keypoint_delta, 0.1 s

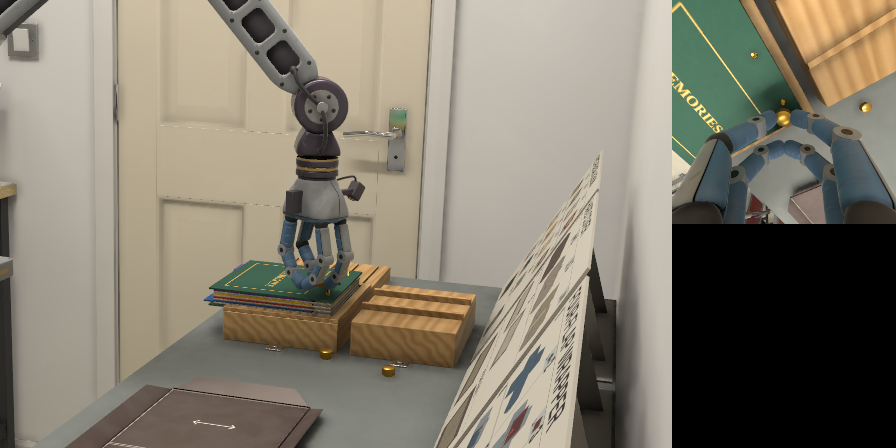R -17 383 1421, 0 100 0, 71 0 -70, 12, tips 18 -14 146, 18 14 146, -18 6 143, -18 -6 143. Camera 1304, 1 21 98, 100 -4 0

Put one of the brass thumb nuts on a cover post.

R503501503508500491491500508t500512495i500484493m500493497r500508497
